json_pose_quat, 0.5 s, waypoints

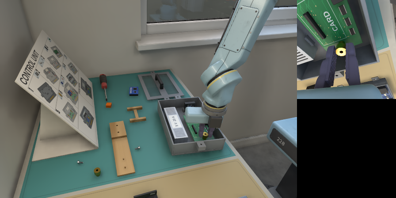R 436 -98 45, 0 0 -100, -95 30 0, 16. Base. Camera 739 308 495, -21 -80 -57, -97 25 1
{"arm": {"position": [0.436, -0.098, 0.045], "rotation": [0.000, -0.593, 0.805, 0.001], "gripper": 0.016}, "base": [0.000, 0.000, 0.000]}

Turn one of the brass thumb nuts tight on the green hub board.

{"arm": {"position": [0.442, -0.091, 0.044], "rotation": [-0.001, -0.184, 0.983, 0.003], "gripper": 0.000}}
